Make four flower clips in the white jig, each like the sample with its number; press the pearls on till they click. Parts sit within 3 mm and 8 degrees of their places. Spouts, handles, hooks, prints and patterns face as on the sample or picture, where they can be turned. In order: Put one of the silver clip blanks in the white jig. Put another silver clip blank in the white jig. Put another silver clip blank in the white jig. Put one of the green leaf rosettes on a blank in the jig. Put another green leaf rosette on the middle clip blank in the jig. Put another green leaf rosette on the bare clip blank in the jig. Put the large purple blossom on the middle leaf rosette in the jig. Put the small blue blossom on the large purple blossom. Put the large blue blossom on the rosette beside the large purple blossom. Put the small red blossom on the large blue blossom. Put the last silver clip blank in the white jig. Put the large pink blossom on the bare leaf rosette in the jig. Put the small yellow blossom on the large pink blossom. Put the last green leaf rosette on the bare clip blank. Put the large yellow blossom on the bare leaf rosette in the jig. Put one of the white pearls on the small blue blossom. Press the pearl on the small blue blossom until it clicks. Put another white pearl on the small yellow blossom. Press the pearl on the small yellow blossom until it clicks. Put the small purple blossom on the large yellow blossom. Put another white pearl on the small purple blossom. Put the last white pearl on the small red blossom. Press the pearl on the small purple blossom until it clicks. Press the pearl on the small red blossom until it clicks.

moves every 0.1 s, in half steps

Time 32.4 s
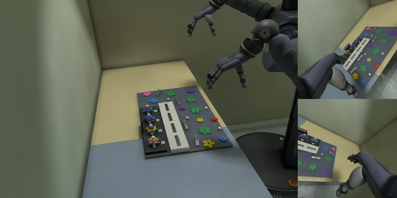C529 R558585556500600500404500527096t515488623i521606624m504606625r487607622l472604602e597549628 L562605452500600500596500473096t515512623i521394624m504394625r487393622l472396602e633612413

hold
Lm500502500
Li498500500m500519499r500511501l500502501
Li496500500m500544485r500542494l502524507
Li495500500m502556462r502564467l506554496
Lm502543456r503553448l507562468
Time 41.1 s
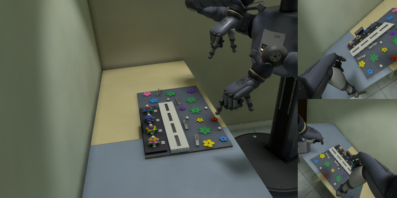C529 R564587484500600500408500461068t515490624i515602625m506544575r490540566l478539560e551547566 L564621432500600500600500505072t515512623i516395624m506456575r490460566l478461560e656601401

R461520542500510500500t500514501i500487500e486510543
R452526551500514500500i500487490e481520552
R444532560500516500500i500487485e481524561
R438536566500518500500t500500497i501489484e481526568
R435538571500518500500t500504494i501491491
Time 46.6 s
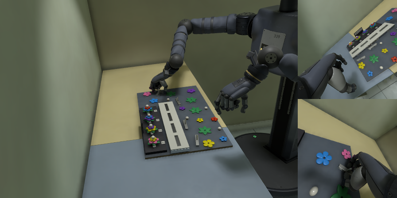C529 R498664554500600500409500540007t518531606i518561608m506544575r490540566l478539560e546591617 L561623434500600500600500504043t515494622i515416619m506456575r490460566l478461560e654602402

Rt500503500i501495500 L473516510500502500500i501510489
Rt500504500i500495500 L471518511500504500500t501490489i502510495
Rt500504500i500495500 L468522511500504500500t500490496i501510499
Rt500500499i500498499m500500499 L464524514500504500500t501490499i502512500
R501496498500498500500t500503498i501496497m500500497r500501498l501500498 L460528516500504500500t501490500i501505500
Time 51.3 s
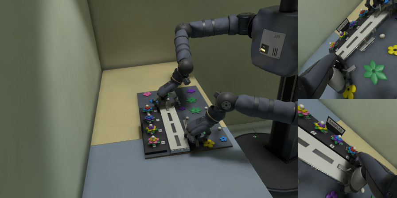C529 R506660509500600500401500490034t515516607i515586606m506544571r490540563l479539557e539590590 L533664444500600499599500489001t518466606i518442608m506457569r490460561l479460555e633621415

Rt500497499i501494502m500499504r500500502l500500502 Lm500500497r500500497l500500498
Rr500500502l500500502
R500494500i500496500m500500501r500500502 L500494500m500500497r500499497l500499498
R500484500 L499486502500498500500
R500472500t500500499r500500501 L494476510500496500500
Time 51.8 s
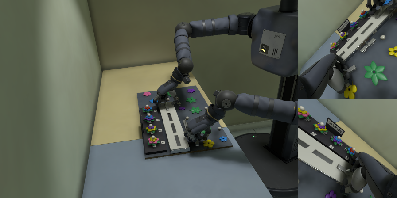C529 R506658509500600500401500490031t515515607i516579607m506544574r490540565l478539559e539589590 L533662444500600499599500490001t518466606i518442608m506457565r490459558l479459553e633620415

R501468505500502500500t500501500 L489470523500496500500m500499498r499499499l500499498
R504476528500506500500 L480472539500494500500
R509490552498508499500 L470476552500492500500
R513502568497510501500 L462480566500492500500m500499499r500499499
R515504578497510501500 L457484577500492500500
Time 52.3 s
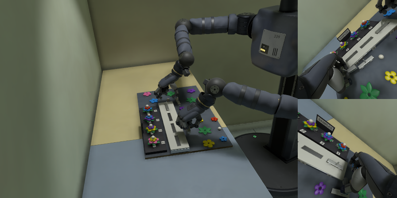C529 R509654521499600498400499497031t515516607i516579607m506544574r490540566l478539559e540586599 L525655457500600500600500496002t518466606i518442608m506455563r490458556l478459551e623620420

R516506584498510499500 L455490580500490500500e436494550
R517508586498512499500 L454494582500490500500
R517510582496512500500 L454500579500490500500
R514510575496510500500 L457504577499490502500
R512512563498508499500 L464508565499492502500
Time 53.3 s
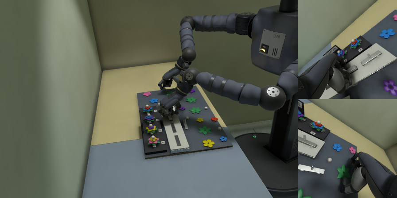C529 R514659549499600494401499511031t515516607i516579607m506544574r490540566l478539559e551589627 L509658486500600499600500510002t518466606i518442608m506455563r490458556l478459551e601620445

R500500500
hold
hold
R500510500 L501508498
R500522500498500499500 L503514499
R500524500 L501510498
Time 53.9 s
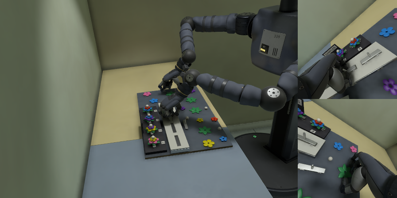C529 R514662549499600493401500511031t515516607i516579607m506544574r490540566l478539559e551590627 L509660485500600499600500510002t518466606i518442608m506455563r490458556l478459551e602621445

R500520500
R500516500
R500512500
hold
Rt501500500
R500504500 L500502500
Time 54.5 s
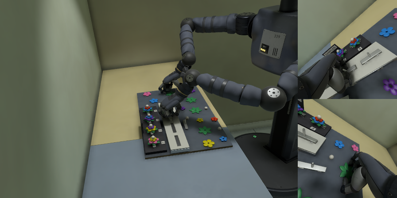C529 R514665549499600493401500511030t515516607i516579607m506544574r490540566l478539559e550591626 L509660485500600499600500510002t518466606i518442608m506455563r490458556l478459551e602621445

hold
Rt501499500 L500502500501500498500t501495498i501505497r500499500
Lt500498499i500502499
Lt500501500i500499500r500501500
Lt500503500i500498500r500501500
Lt500504500i500496500
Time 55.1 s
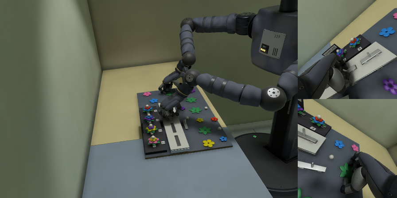C529 R514665549499600493401500511030t515516607i516579607m506544574r490540566l478539559e550591626 L509660485500600500600500510004t518467606i518441608m506455563r490458556l478459551e602621445

Lt500505501i499495500
Lt500502500
Li499497501
L500500500
Rt502499500 L500490500i500498501
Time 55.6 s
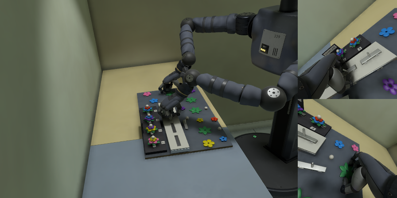C529 R514665549499600493401500511030t515516607i516579607m506544574r490540566l478539559e550591627 L509660485500600500600500510009t518470606i518437608m506455563r490458556l478459551e602621445

L501480498
L504466493i500499500m500501504r500501502l500501502
L513460486500502500500m500501506r500501506l501502505e504482477
L534470469i500501499l500501504e526490452
L553488452500504500500m500500506
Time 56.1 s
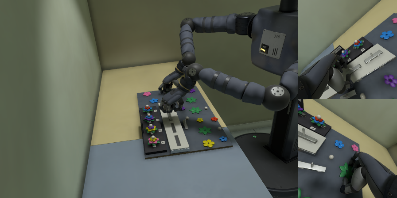C529 R514665550499600493401500511030t516516607i516579607m506544574r490540566l478539559e551591627 L513652482500600500600500509010t518470606i518435608m506456568r490459561l479460555e604618439

L556502447m500500505r500500502l501501503
Rt501498500 L550510455501504498500m500501505r500500502
L534514469501504498500r500500502l501501503
L519516483m500500502r500500502
L507510492500502500500r500500502
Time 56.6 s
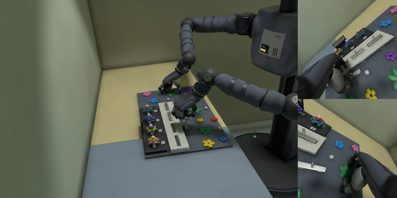C529 R514665549499600493401500511031t516515607i516579607m506544574r490540566l478539559e551591627 L525654472500600500600500506009t518470606i518436608m506457574r490459564l479461558e615621428

Ll500500501
hold
hold
Rt501499500
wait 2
L500512500t500499500i500501500
L500520500t500496499i500504499m500500498r500500499l500499499
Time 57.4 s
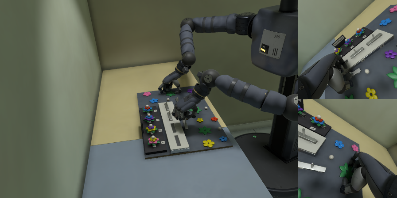C529 R514665549499600493401500511031t516515607i516579607m506544574r490540566l478539559e550591627 L525656471500600500600500505009t518470606i518436608m506456574r490459566l479461559e615622428

L500522500t500499500i500501500m499500500r500501500l500499500
L500518500t500496499i500503499m500500499r500500499l500500499
L500516500t500501500i500501500m500500501r500500501l500500501
L500510500t500498499i500503499m500500499r500500499l501500500
Rt500499500 Lt500502501i500499501m500500501r500500501l500500501
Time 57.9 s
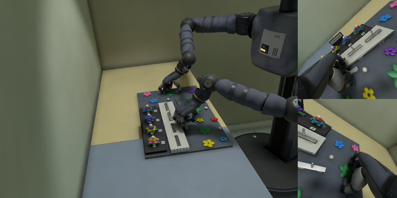C529 R514665549499600493401500511031t516515607i516579607m506544574r490540566l478539559e550591627 L525660472500600500600500505005t518468606i518439607m506457573r490460565l479461559e616624429

Lt500499500i500502500r499500500
Lt500501501i500499501r500500501
hold
Rt501503500i501495501 Lt500497500i501504500
Rt501505499i501495500 Lt500495500
Ri501495500 Li500505500
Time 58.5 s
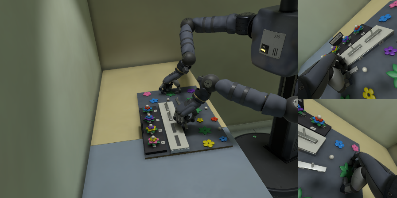C529 R514665549499600493401500511026t516518606i517575608m506544574r490540566l478539559e550591626 L525660472500600500600500505000t518464606i519442608m506457574r490460566l478461559e616624429

Rt500503500i500499500 Li500505500
Rt500501500i500497500m500500499r500500499l501500499 Li500505500
Rt500501500m500500497r500500497l501500498 L500500500t500499500i501505500
Lt500501499i500501499
Rt500502500i500498500m500500497r500500497l500500497 Lt500500498i500501498m500500497r500500497l501500498
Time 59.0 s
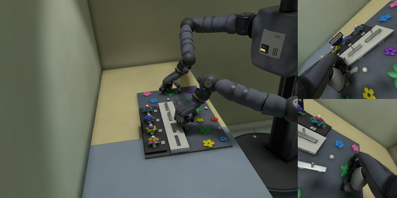C529 R514665549499600493401500511023t517520606i517572607m506544571r490540563l479539557e550591626 L525660471500600500600500505000t518464606i519446608m506457574r490460566l478461559e616624429

Ri500498500m500500497r500500497 Lt500498498i500503498
Rt500503500i500497500m500500497 Lt500496499m500500497r500500497l501500497
R500500500m500500497r500501498l500501498 Lm500500497r500500497
R500494500m500500499l500501499 L500494500m500500497l500500498
R499486497t500501500r500501500 L498488499m500500497r500499498l500499498
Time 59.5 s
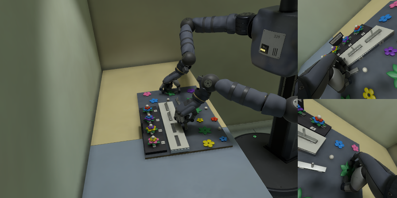C529 R514664549499600493401500511020t516522606i517570607m506544568r490541560l478540554e550591626 L525660472500600500600500505000t517463606i519447608m506456569r490460561l479461556e616624429

R496476484500496500500m500500501r500500501l501500501 L497478494500498500500
R493468468500492500500i500501500m500500502r500500502l501499502 L495472485
R492466451500490500500m500500503 L489474468500498500500
R488466437500490500500i500502500r500500502l500499502 L482480452500496500500
R485466422500490500500m500500502 L475486439500494500500
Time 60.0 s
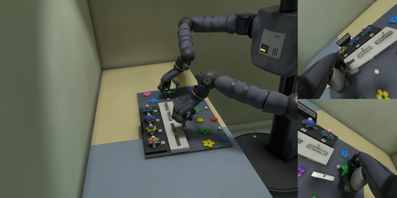C529 R512656537500600493400500503021t516522607i517571607m506544571r490541563l479539557e547589620 L521653463500600500600500508000t517463606i519447608m506457568r490459561l479460555e615620427

R484466412500488500500e471480427 L471492430e500480488
R482470408500486500500m500500501r500500501l500500501 L471498427500496500500e500480488
R482476411500486500500m500500501 L472502428500494500500
R486486420500488500500 L477506440
R487494435499490502500m500500501r500500501 L482506455499496502500
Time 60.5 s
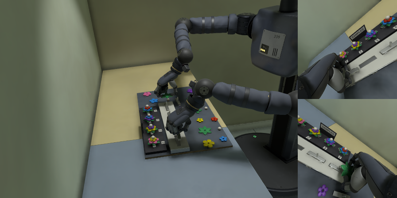C529 R508650513501600494400501491021t516522607i517572607m506544572r490541564l478539558e540585600 L514654445501600500599499512000t517463606i519447608m506457568r490459561l479460555e615616425

R492504458499492502500 L488508470
R495510476500494500500 L492508482
L497504494500498500500
hold
R502500501499500502500
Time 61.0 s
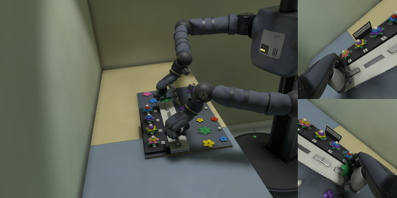C529 R507651509501600494401500488021t516522607i517572607m506544573r490541565l478539558e539586594 L513655442500600500599500514000t517463606i519447608m506457568r490459561l479460555e614616425

hold
hold
hold
R499504497500504500500 L502504497500494500500
R500506496500506500500l500500501 L502508497500488500500
R502508497 L501510498500490500500
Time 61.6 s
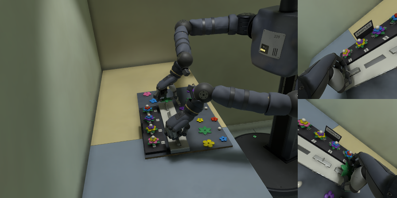C529 R507652508500600494401500490021t516522607i517572607m506544573r490541565l478539558e539587593 L513656441500600500598500518000t517463606i519447608m506457568r490459561l479460555e614616425

R500508500 L503508499
R499510502 L503506499t501498499r499499499
R500512500
R501522498
R500528500
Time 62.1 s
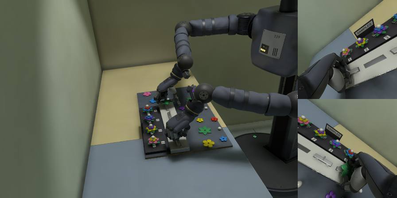C529 R507655508500600494400500490021t516522607i517572607m506544573r490541565l478539559e539588593 L513657441500600500598500520000t518463606i519447608m506457568r490458560l479460555e615617426

R500524500
R500514500
hold
hold
R498500499
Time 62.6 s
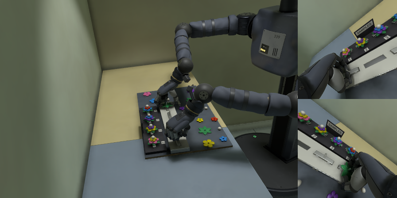C529 R507659508500600494400500490021t516522607i517572607m506544573r490541565l478539559e539590592 L513657441500600500598500520000t518463606i519447607m506457568r490458560l479460555e615617426

hold
Li500502500
Rt500498500i500502500m500500501 Lt500499500i500501500
Rt499496500i499504500r500500501 Lt500501500i500499500
Rt499494500i499506500m500500501l501500501 Lt500502500i500498500
